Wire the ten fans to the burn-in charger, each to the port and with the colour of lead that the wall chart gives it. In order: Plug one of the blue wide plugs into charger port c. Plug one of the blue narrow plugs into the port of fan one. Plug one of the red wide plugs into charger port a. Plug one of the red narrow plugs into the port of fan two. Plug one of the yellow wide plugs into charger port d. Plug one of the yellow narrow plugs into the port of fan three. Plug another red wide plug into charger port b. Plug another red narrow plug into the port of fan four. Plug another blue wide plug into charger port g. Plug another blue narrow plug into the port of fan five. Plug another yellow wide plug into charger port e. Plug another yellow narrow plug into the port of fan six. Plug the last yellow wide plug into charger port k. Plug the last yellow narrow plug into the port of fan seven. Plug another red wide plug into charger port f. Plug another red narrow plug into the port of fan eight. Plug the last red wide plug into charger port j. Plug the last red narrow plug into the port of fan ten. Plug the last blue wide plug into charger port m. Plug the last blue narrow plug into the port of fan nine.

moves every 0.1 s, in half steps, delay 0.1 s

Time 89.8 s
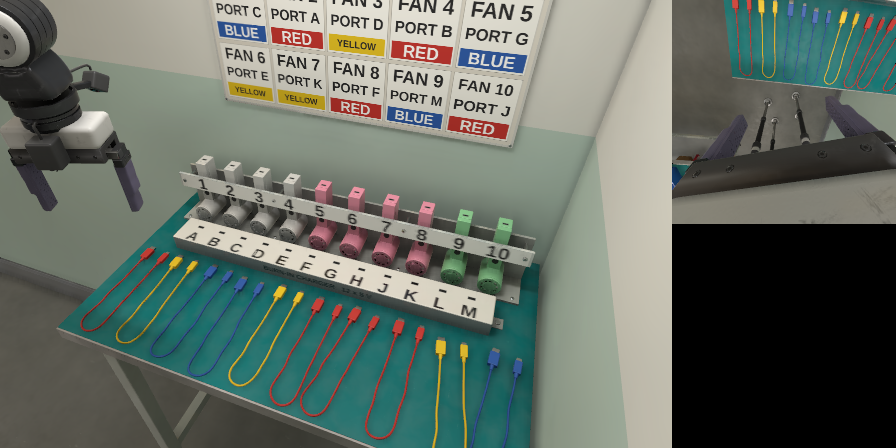C540 R413592372501600500600499497110e327562361

hold
R500494500
R500480500e500482500
R500464500e500464500
R500454500e500454500
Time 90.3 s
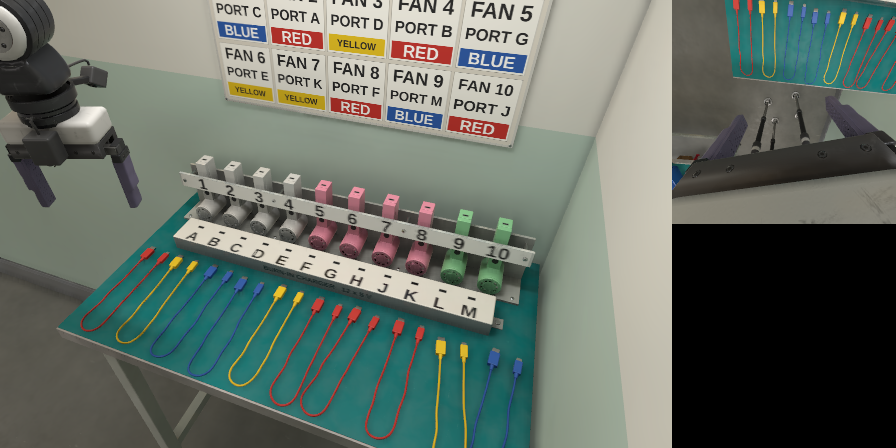C540 R413588373501600500600499497110e327559361

R500460500e500458500
R500472500e499468502
hold
hold
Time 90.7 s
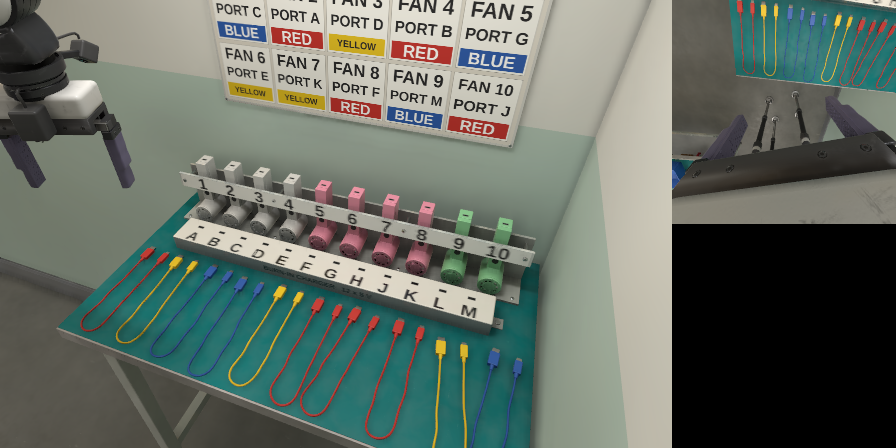C540 R413582372501600500600499497110e327552362

hold
hold
hold
B500499499
B501494492
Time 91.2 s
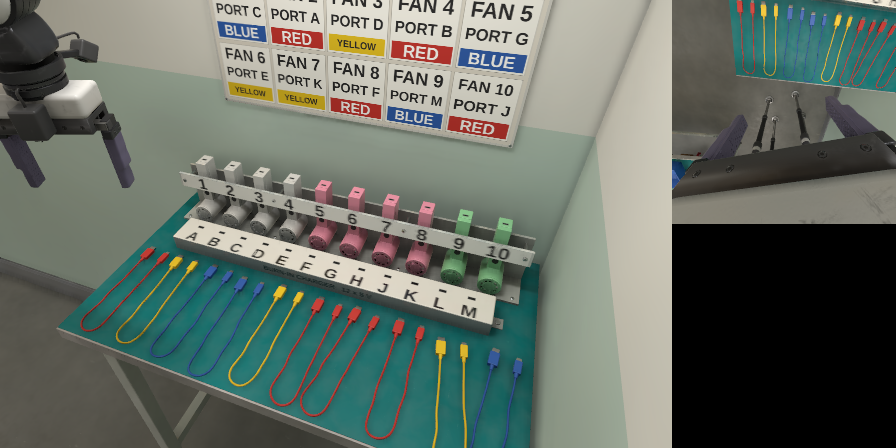C540 R413582372501600500600499497110e327553362

B502487483
B502478472
B503471462
B503465454
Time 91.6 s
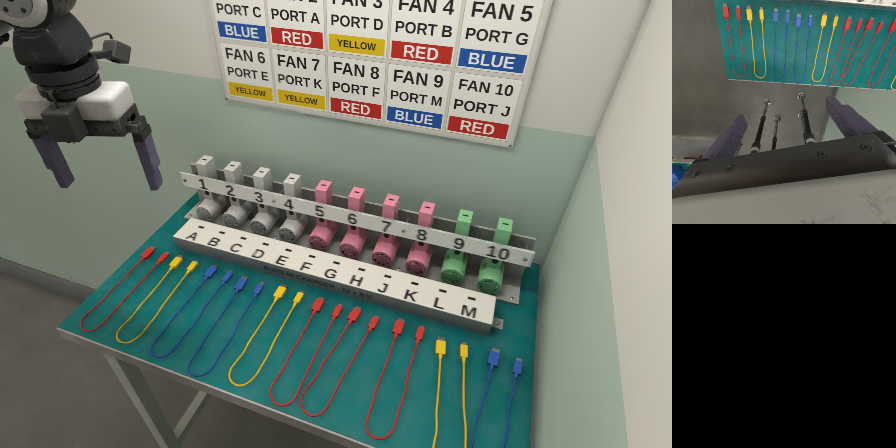C540 R430582370501600500600499490110e344553365

B503462449
B503459446
B504458445
B504459447
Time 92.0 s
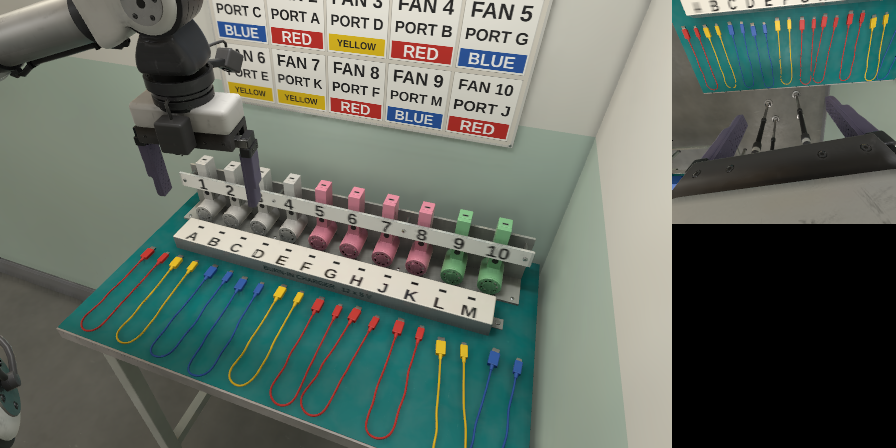C540 R465582361501600500597499475110e380553369

B503462450
B503467456
B502473463
B502480473
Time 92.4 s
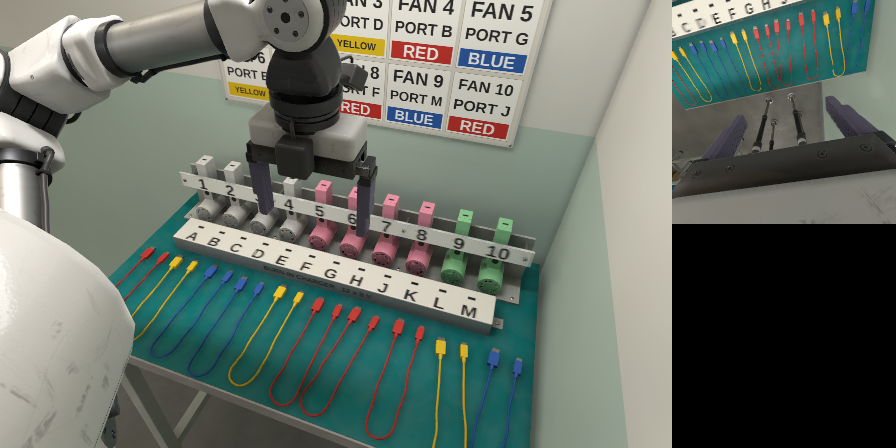C540 R495582350500600500593500463110e411552369

B501487483
hold
hold
hold
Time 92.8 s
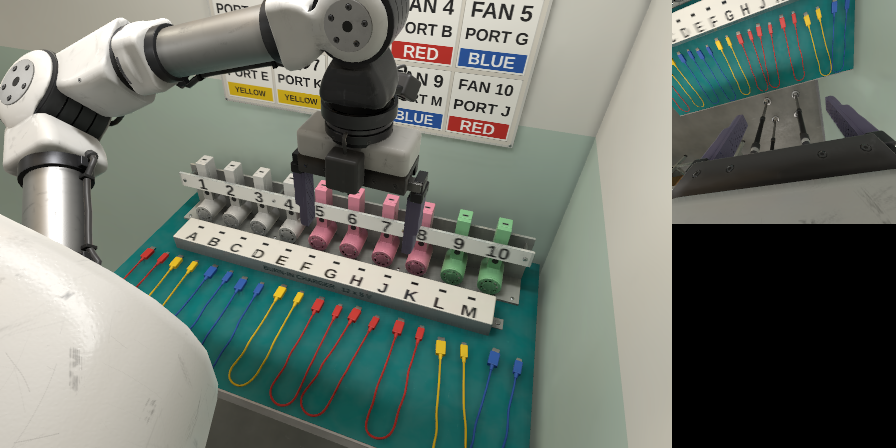C540 R501582346501600500592500461110e418552368

hold
hold
hold
hold
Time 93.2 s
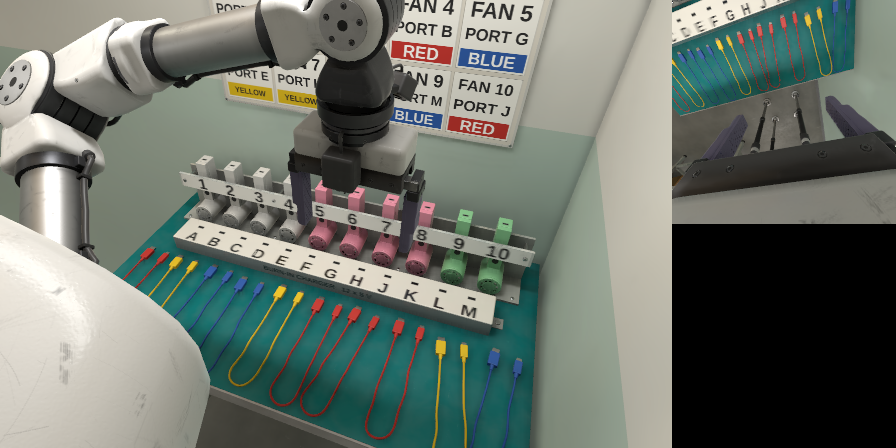C540 R501582346501600500592499461110e417553368

R489508510501488498497
R476520520505472496489
R455540538510448492500
R437554553511428486480
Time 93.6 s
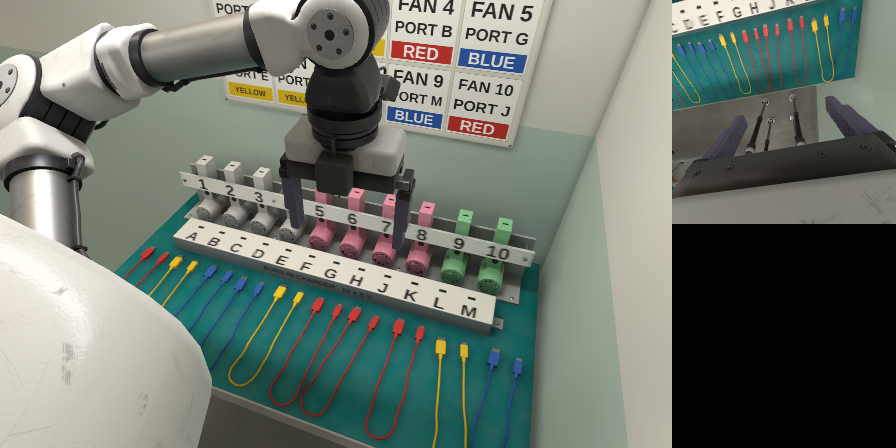C540 R497586350503600504598498478102e410554366

R426564563513414480500
R422566567512410477491
R422566567508408475500
R422566567506408471491
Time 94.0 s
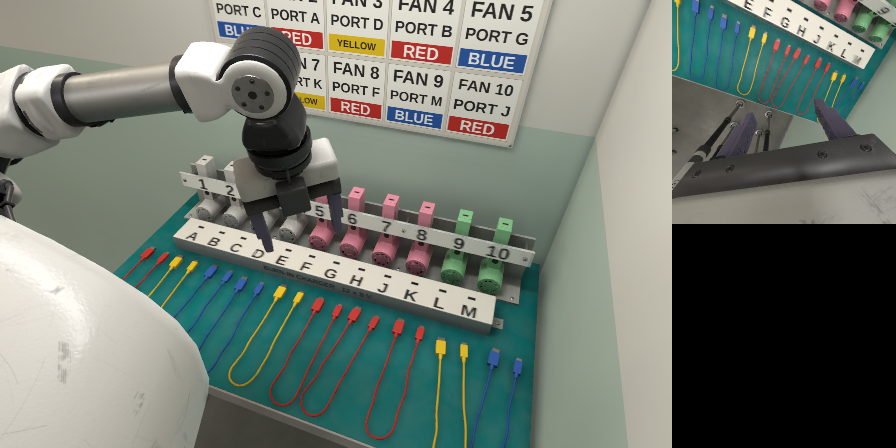C540 R481600364513598516591482538081e385562353

R422566567505408468500
R421566569502410466491
R421566569500412462500
R421566569499414460491
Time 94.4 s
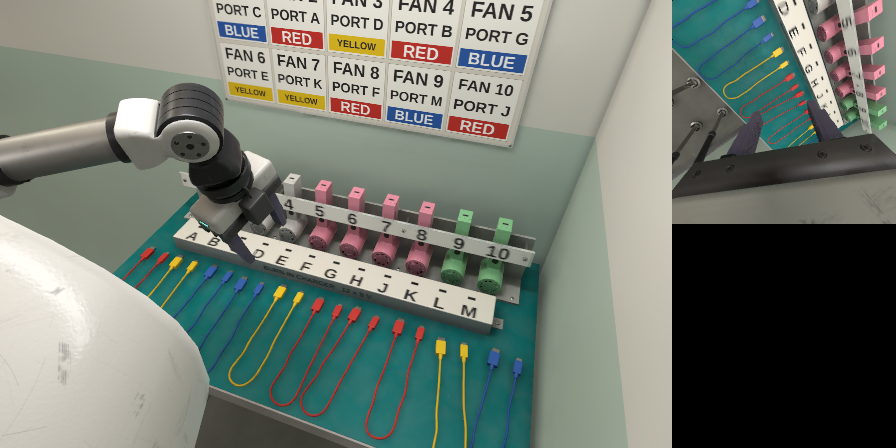C540 R465613378522593528544465583063e367575336

R422566567498414457500
R422564567495416455491
R421564569493418451500
R422564570491418450491
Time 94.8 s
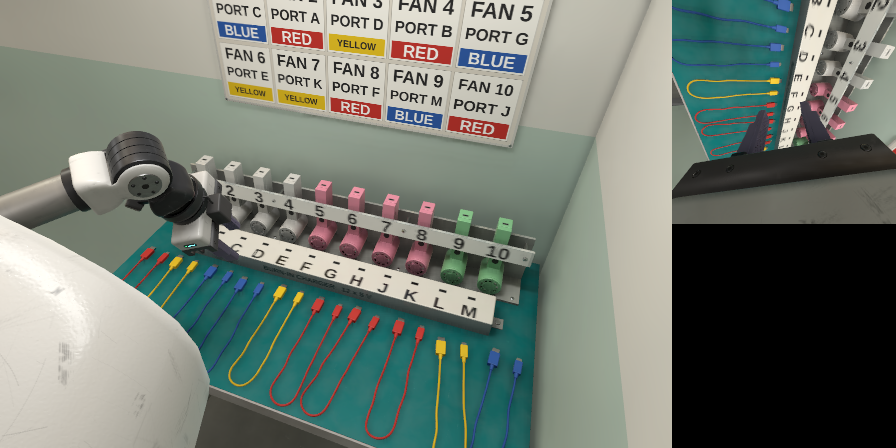C540 R449627392530586541478464591045e357594318

R422566570488420446500
R423566568487424445495
R432570561491430450500
R447576552495436459500
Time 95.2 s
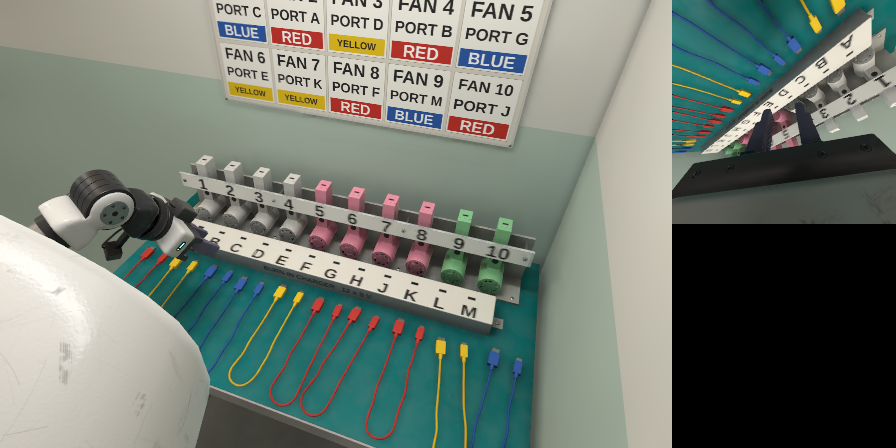C540 R435638403536579550430487570031e356610308

R470580538502446473500
R486580527507456485500
R498562515506468494500
R501540510504480498500
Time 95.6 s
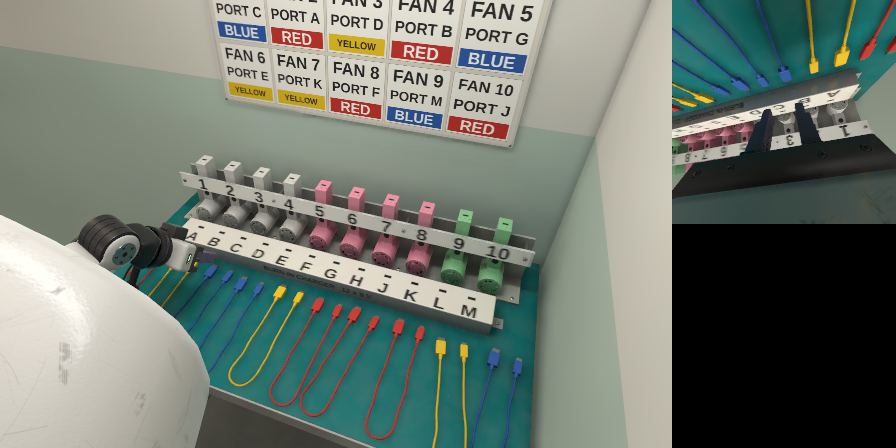C540 R429656411528571564408501539031e363632299

R502518504503490499500
hold
R500502500
hold
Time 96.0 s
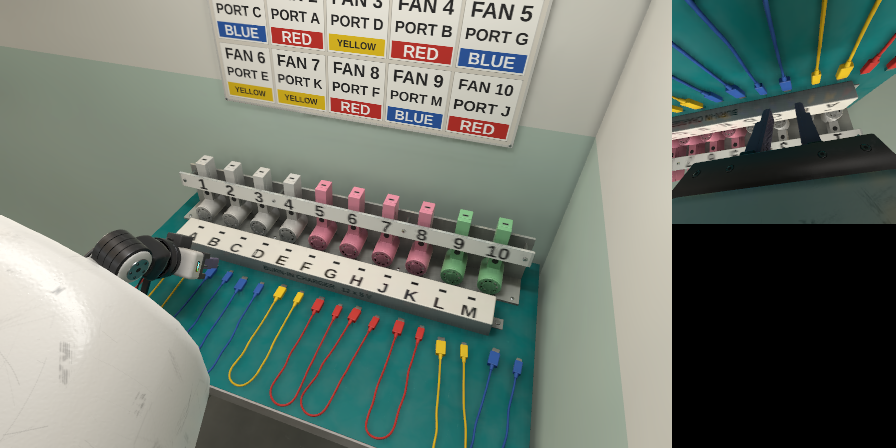C540 R429658411525570566406501535031e365635299

hold
hold
R498514503
R494530510502500501500
R492546516
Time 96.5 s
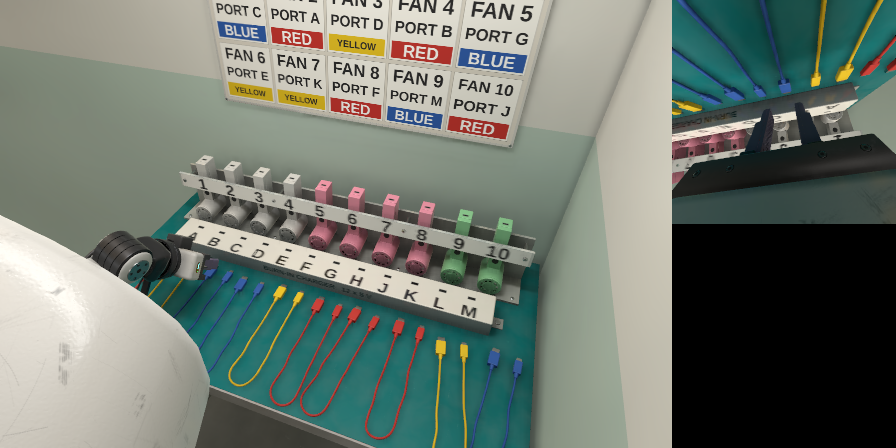C540 R428661412525570567406500535031e365636298

R496552518503502502500
R498542515
R499526509
hold
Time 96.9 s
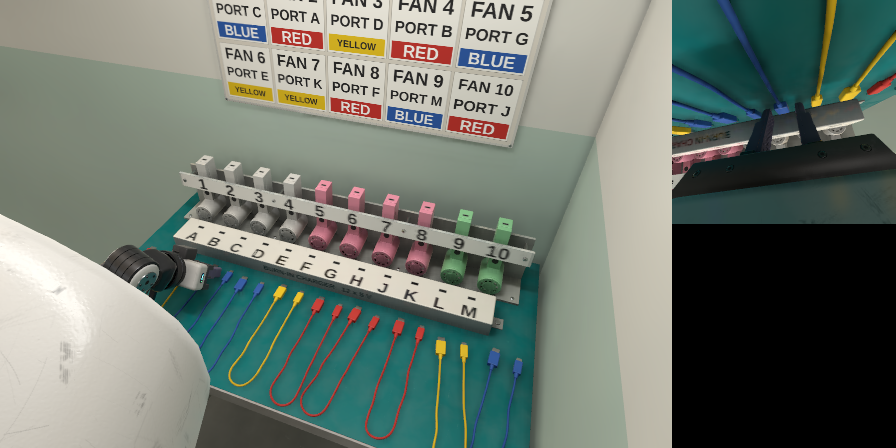C540 R428669415525569567407499536031e367639298

R502506501500500500469
hold
hold
hold
hold
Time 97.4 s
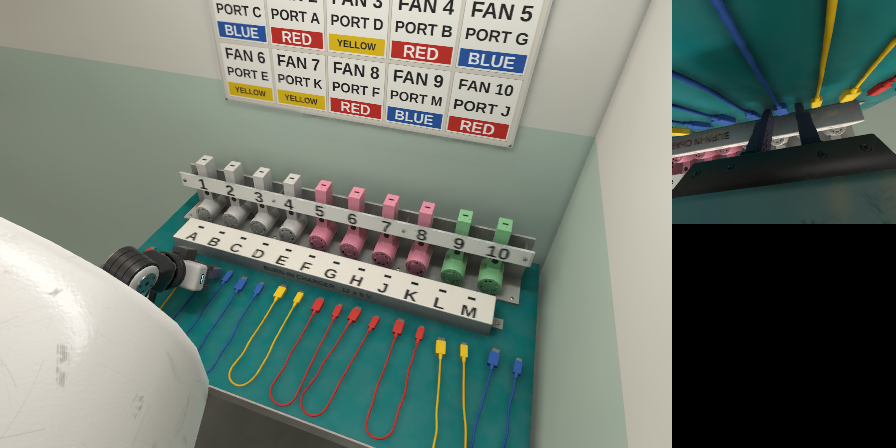C540 R428669415526569568407499537018e367639298

hold
hold
hold
R496488502500502504500
R497470501501508510500
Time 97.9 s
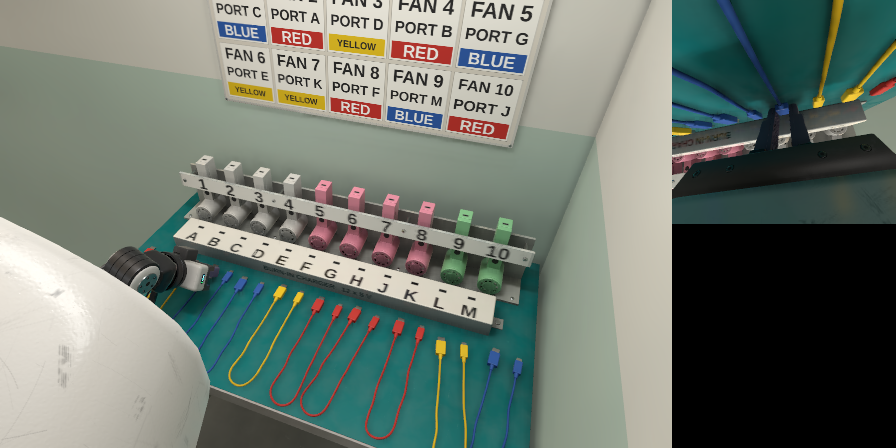C540 R428668415525569567407498537016e367638298

R504448498510524522500
R508438495516540535500
R510446495521556553500
R509462496525568567500
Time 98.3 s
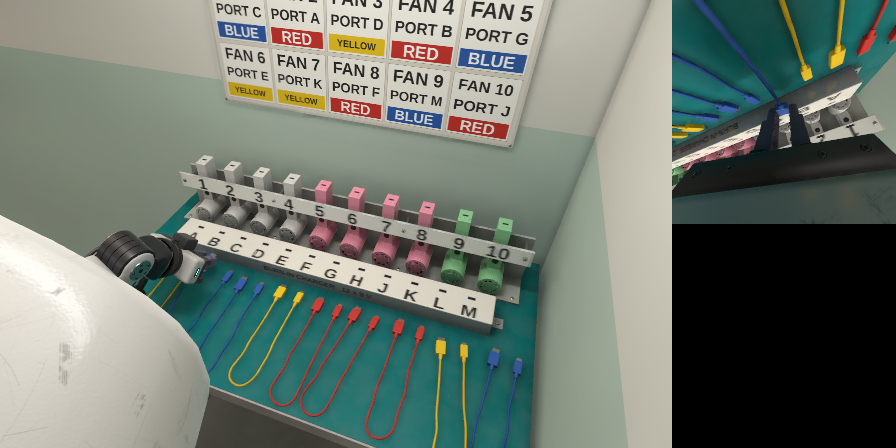C540 R429657414526569568422473557016e360625302

R512474496528576573500
R511478497528578573500
R513480498528578573500
R513484501527578575500
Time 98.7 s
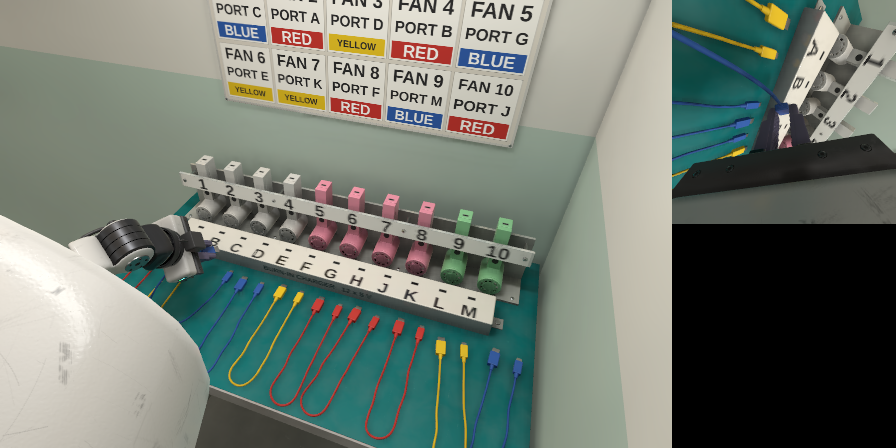C540 R431653414526569567485434574016e355601309

R517486503527578575500
R517490506528578573500e518376551
R516492508528578573500e529380553
R515492509527578575500e535386550
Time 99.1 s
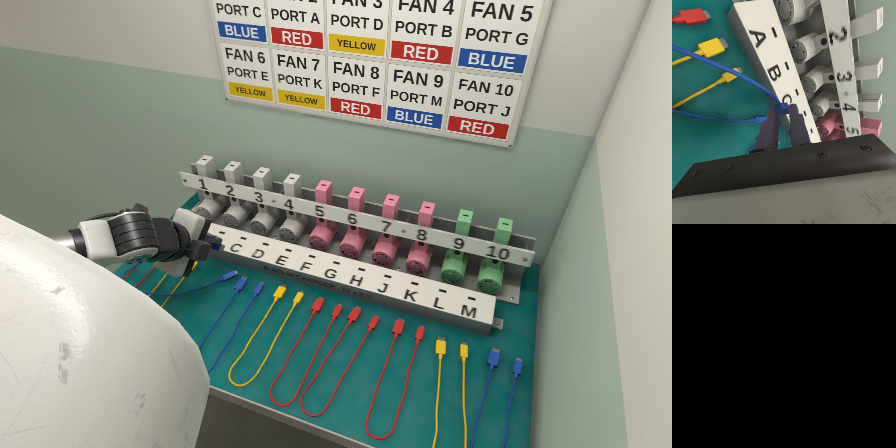C540 R435650415526570567557433548016e358577318

R518492509525578574500e535408542
R519492511526578572500e525452532
R521496527527576571500e520484536
R525504543525572567500e527496552
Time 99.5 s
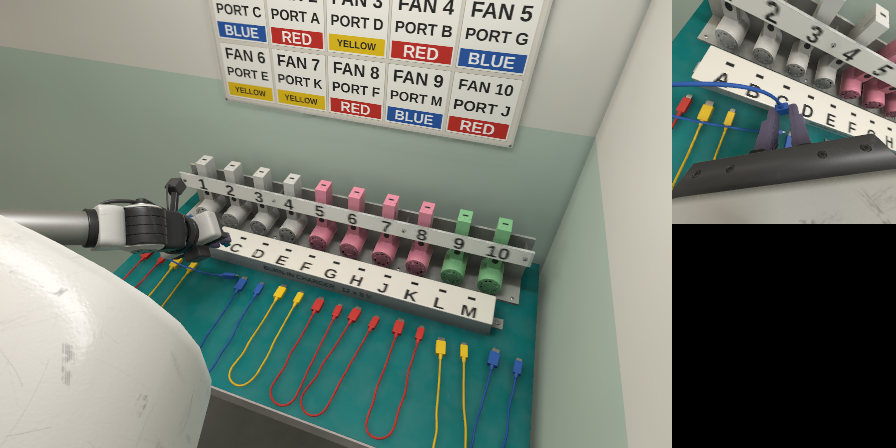C540 R439649418526571566595470494016e364565326

R527514556519556554500e534498563
R526520558513538536500e528514557
R518518544507520519500e516520538
R509512527
